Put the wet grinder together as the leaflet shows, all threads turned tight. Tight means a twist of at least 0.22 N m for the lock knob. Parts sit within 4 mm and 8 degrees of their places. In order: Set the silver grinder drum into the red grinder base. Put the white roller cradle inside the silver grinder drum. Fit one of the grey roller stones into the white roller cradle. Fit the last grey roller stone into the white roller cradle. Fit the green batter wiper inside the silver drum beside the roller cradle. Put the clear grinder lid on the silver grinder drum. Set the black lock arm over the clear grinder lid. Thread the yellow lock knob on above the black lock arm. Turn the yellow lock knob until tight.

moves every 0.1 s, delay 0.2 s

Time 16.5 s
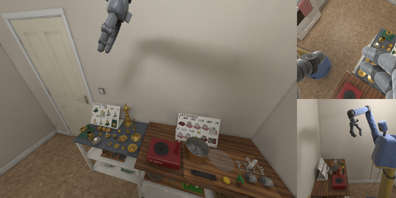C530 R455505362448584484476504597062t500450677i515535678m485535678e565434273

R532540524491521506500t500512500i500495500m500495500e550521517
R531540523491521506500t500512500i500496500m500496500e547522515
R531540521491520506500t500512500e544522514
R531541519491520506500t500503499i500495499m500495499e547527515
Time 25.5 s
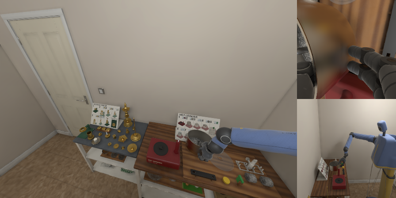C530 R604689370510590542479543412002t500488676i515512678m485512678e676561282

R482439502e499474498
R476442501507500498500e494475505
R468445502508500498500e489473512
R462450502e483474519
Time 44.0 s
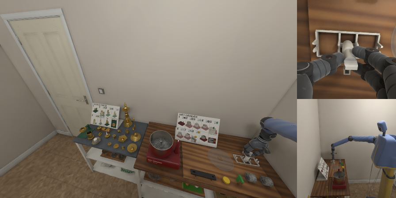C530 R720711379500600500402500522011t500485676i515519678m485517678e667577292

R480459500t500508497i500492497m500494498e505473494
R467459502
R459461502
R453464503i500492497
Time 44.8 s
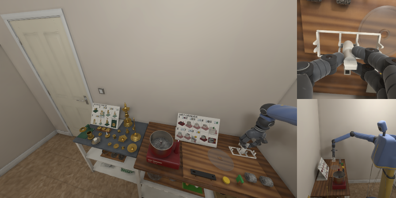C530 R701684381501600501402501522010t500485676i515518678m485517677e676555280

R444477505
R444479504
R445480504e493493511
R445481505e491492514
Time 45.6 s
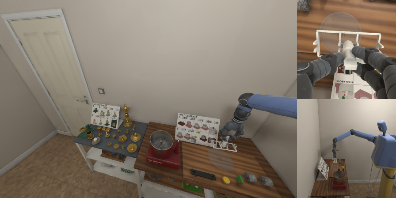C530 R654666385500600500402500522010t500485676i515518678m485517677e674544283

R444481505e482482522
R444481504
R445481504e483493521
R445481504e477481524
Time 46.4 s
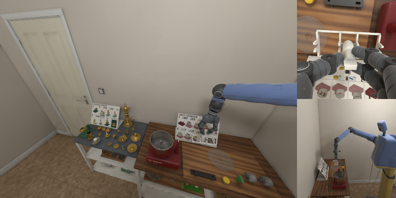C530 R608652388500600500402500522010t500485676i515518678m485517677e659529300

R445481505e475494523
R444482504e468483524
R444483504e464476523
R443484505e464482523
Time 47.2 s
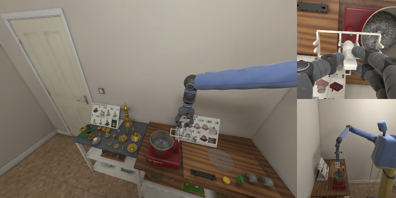C530 R563639392500600500402500522010t500485676i515518678m485516677e634517318

R444508504e462511526
R449518503e466517524
R459529503e471523522
R472535501
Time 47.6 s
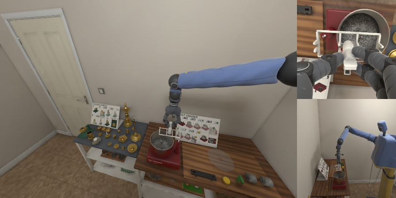C530 R540639394500600500402500522010t500485676i515518678m485516677e618518328

R486535500
R495525499
R498511499
hold
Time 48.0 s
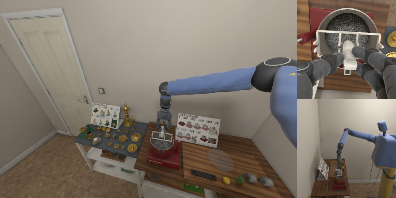C530 R528651394500600499402500522010t500485676i515518678m485516677e610528335

hold
hold
hold
hold
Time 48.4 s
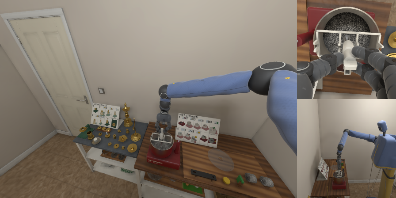C530 R527656394500600500402500522010t500485676i515518678m485516677e609530336

R499500500
hold
R499499500
hold
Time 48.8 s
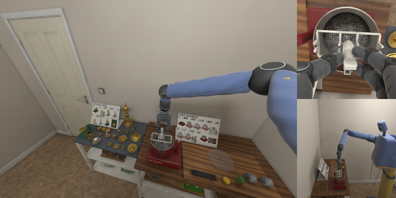C530 R527657395500600500402500522010t500485676i515518678m485516677e610530336

hold
R500509499500502500500
R501520499500503500500
R501527499500503500500e497519505
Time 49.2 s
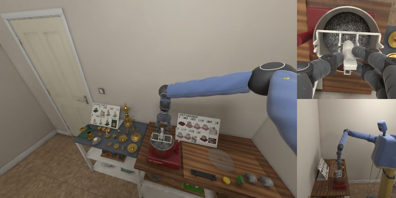C530 R527657395500600500402500522010t500485676i515518678m485516677e609530336

R500527499500502500500
R499526499
R499526499
R499525499
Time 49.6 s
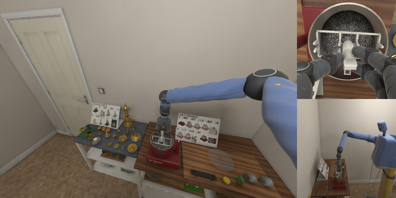C530 R528668395499600499403500526010t500485676i515518678m485516677e609536338

R499524499
R499520499
R499515499e495509503
R498507499e496504502
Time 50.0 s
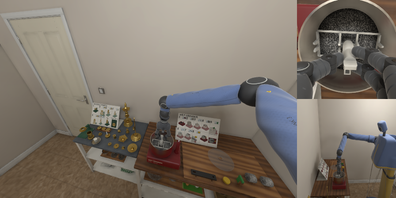C530 R528679395500600499403500526010t500485676i515518678m485516677e608545339

Re498503501
hold
hold
R499499499t500506498i500494498m500496499
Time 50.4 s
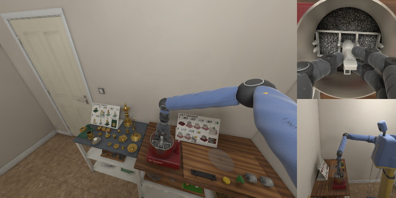C530 R528682395500600500403500526010t500485676i515518678m485516677e608546340

Rt500502499i500498499m500499499
Rt500499500i500501500m500501500
Rt500498500i500502500m500502500
Rt500497500i500503500m500504500
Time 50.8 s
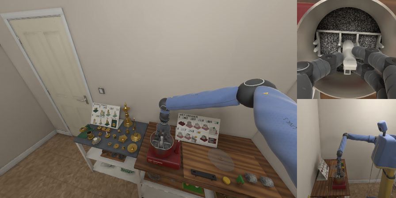C530 R528682395499600500403499526012t500484677i515519678m485517677e608547340

Rt500496500i500504500m500505500
Rt500486500i500513500m500513501
Rt500479500i500520500m500520501
Rt500476500i500523501m500523501
Ri500514500m500515500
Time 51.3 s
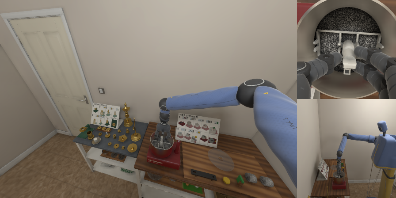C530 R528682395499600500403499526023t500478677i515524678m485523678e608546340

Rm500508500
hold
hold
R498498499
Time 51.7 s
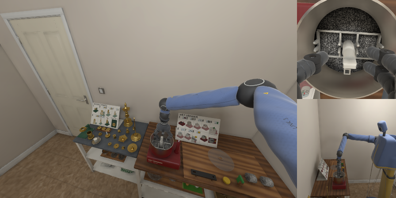C530 R528682395499600500403499526067t500455677i515545678m485544678e608546340

R498497499
R498490499
R499481499
R500471500
R502465499
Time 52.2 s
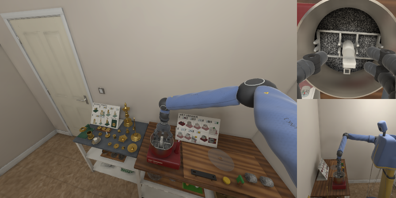C530 R528681395499600500403499526068t500454677i515545678m485544678e608546339

R512463496499497499500e509474492
R524465492498492499500
R537472489498489499500
R547483485498488499500
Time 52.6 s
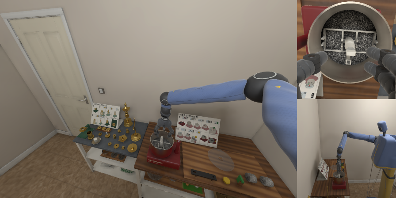C530 R531668394500600500403500524068t500454677i515545678m485545678e611537337

R552493483497488499500e531488480
R552498483497488499500e529489480
R551502483497488498500e527493481
R550505483498488498500e528497480
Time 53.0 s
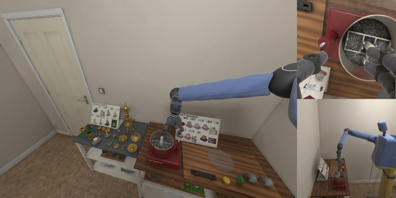C530 R546660390501600498400501510068t500454677i515545678m485545678e624529329

R551507483498488498500e527498480
R551508483498488499500e528500479
R551508484498488499500e525499480
R551510484498488498500
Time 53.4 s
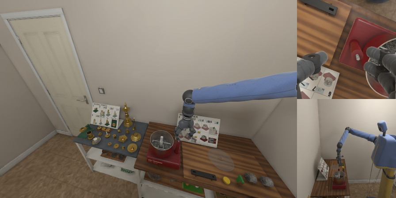C530 R571662382504600495401503490068t500454677i515545678m485545678e636525320

R550510484498488498500
R550510483498488498500e528512478
R551510483498488499500e531518475
R551511483498488499500
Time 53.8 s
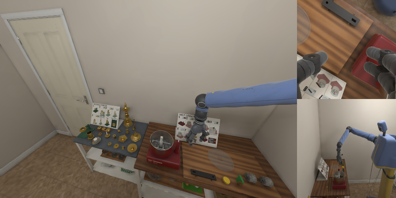C530 R593667376507600493404505472068t500454677i515545678m485545678e647525311

R551510483498488498500
R549510484498488498500e523512477
R549510484498488498500e526519474
R550510484498489498500e523516475
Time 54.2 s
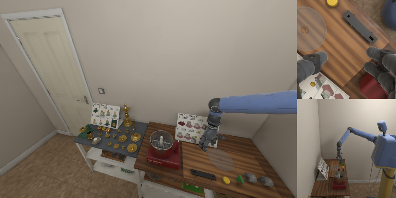C530 R612671370509599492410505458068t500454677i515545678m485545678e658529300

R551510483498488498500e519507476
R550510484499488498500e519513476
R550510483499488498500e522520472
R551511483498488499500e519517474
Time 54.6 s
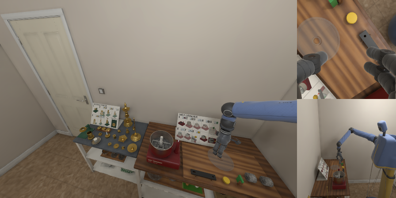C530 R634676364512599491418505443068t500454677i515545678m485545678e668534290

R551511483498488499500e515511477
R550510484499488498500e517519474
R549510484499488498500e518522471
R550510483498488498500e516525473
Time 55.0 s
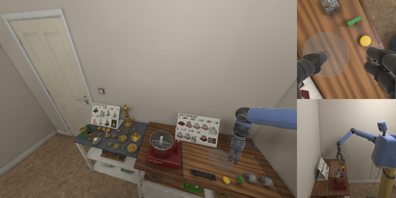C530 R659682357516598491431504427068t500454677i515545678m485545678e676540279

R550510483498488498500e513520476
R550510483499488498500e511516478
R550511484499488498500e511519476
R550512484499488498500e509518479
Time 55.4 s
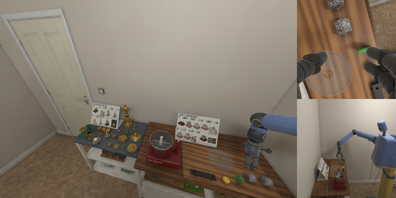C530 R678686351519598491444503418068t500454677i515545678m485545678e683548267

R549516483499488499500
R547517485499488498500
R543521486499488498500e506527486
R537525488499489498500
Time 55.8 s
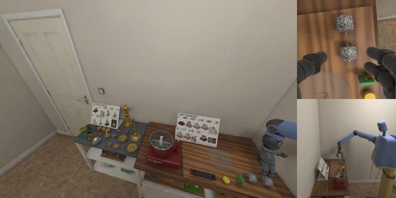C530 R702693344522597493461502408068t500454677i515545678m485545678e687553257

R526529489499492499500
R514526495500495499500e499525501
R504515498e499520501
Re500512499
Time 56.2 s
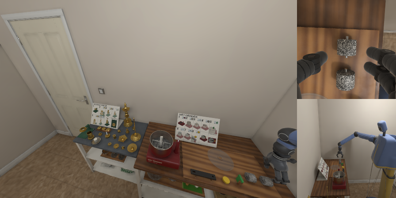C530 R717702340524597494474500403068t500454677i515545678m485545678e688562253

R498498500
hold
hold
hold
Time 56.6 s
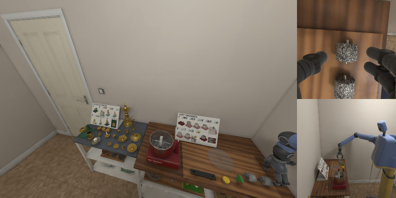C530 R720708339525597494477500403068t500454677i515545678m485545678e689566252

R498511499500499500500
R499523499
R499529498499499499500
R499526499
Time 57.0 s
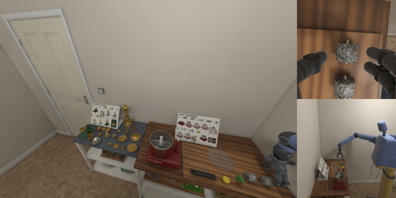C530 R720708339525597494477500403068t500454677i515545678m485545678e689567253

R498521500e494514512
R499515499e495510510
R498512499
R498509499
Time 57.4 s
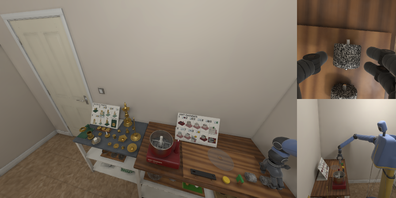C530 R720721339526596493478499402068t500454677i515545678m485545678e686573257

R499504499
hold
hold
hold
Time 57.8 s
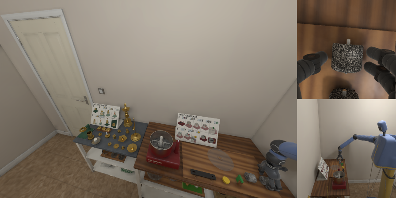C530 R720726339526596494478499402068t500454677i515545678m485545678e686576259

hold
hold
R498497499
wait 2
R499498500
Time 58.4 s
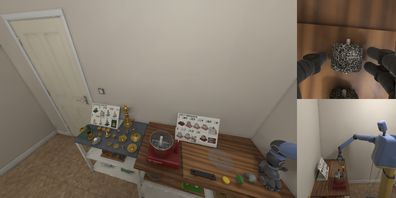C530 R720726339526596494478500402068t500454677i515545678m485545678e686576258

hold
Rt500504500i500496500m500496500
Rt500505500i500495500m500495500
Rt500505500i500495500m500495500
Rt500505500i500495500m500495500
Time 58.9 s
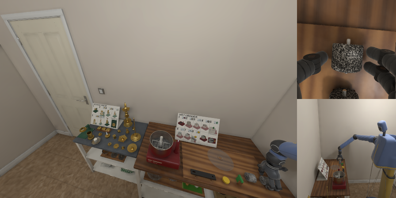C530 R720726339526596494478500402067t500454677i515545678m485544678e686576258

Rt500505500i500495500m500494500
Rt500505500i500495500
Rt500505500i500499500m500500499
Rt500512497i500492498m500491498
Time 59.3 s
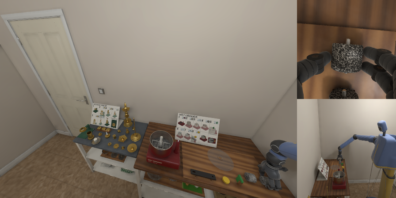C530 R720726339526596494478500402055t500461677i515539678m485539679e686576258

Rt500523493i500482496m500481495
Rt500532488i500474493m500472493
R499496499
R499489499t500532488i500474492m500472492
R498480499
R495470501
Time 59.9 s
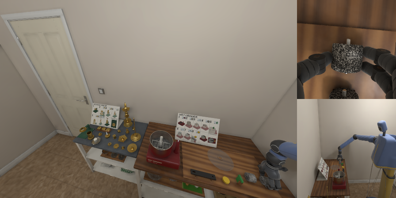C530 R720726339526596494478500402050t500464676i515537678m485537678e686576258

R490462502
R480458505
R469457508
R460461512e498483509
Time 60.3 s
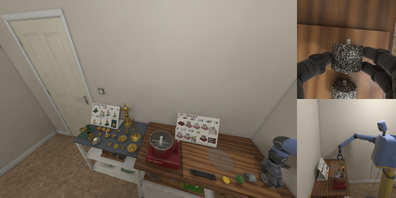C530 R718716339526596494478500402050t500464676i515537678m485537678e687570255

R455465514
R451469515
R449472515
R447475515
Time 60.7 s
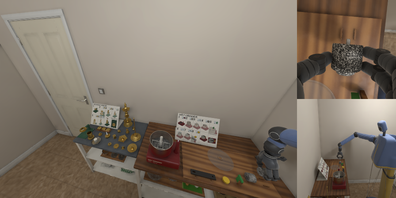C530 R706702343526596495478500402050t500464676i515537678m485537678e688563255

R447477515
R446479516
R446480516
R445481516e483479537
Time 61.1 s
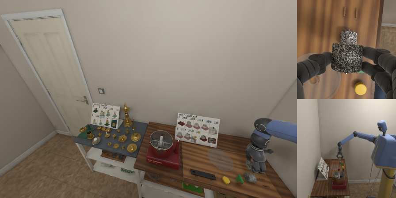C530 R686692349526596495478500402050t500464676i515537678m485537678e686559261

R446481515e481474538
R446481516500501500500e479474538
R446483515e477479538
R447481515e477482536
